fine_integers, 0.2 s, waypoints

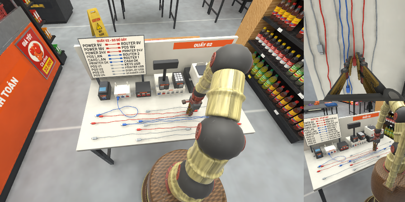R 422 -307 831, 1 0 -100, 96 -26 1, 12. Base. Camera 45 160 1734, 54 -21 -82, -36 -93 0
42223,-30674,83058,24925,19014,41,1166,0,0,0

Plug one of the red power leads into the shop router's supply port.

42816,-30063,86417,24390,19726,41,0,3,0,1
